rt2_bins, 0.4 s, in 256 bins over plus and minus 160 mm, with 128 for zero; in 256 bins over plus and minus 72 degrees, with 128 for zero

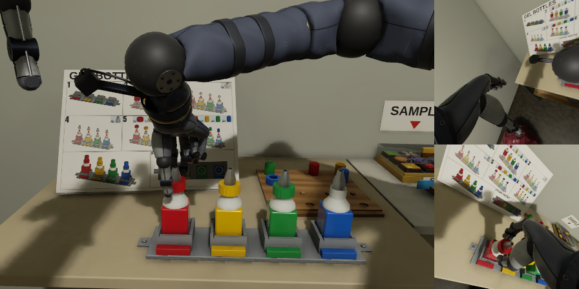R 585 -13 123, 0 0 -100, 53 -85 0, 41, tips 15 19 124, 24 74 125, 7 75 125, -10 42 58, -22 41 52. L 523 227 323, 0 0 -100, -100 0 0, 96, tips 15 12 123, 21 -106 124, 4 -106 125, -13 -107 122, -28 -104 102. Base. Camera 201 323 351, 62 -72 -31, -75 -66 2

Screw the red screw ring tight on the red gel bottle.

0 128 128 128 128 128 207 140 128 128 128 128 129 128 128 128 128 128 127 131 129 127 131 128 128 128 128 128 128 0 128 128 128 128 128 128 128 128 128 128 128 128 128 128 128 128 128 128
